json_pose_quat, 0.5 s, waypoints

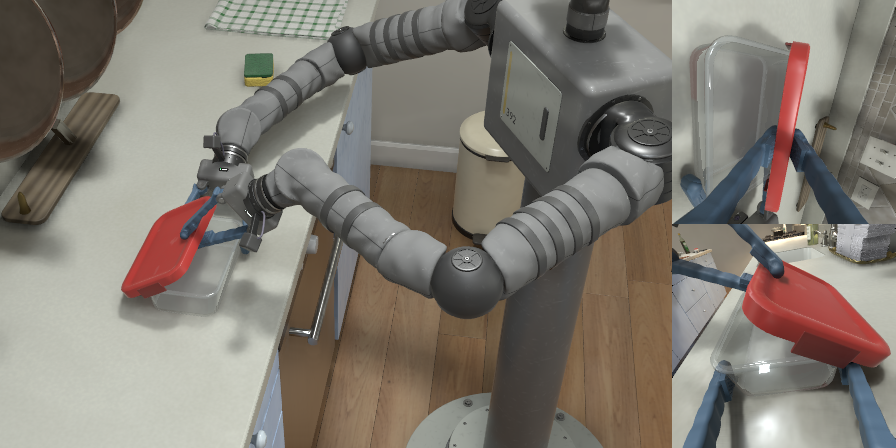R 657 -121 23, 47 82 -34, 87 -49 1, 121. L 692 -54 103, 67 -41 -62, 53 -32 78, 8. Camera 862 1173 1171, -25 -72 -65, -94 33 -1
{"right": {"position": [0.657, -0.121, 0.023], "rotation": [0.287, -0.705, -0.413, -0.500], "gripper": 0.121}, "left": {"position": [0.692, -0.054, 0.103], "rotation": [0.380, 0.784, 0.443, 0.214], "gripper": 0.008}}

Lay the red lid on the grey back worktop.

{"right": {"position": [0.656, -0.120, 0.016], "rotation": [0.278, -0.704, -0.420, -0.500], "gripper": 0.100}, "left": {"position": [0.723, -0.058, 0.146], "rotation": [0.368, 0.789, 0.445, 0.209], "gripper": 0.000}}
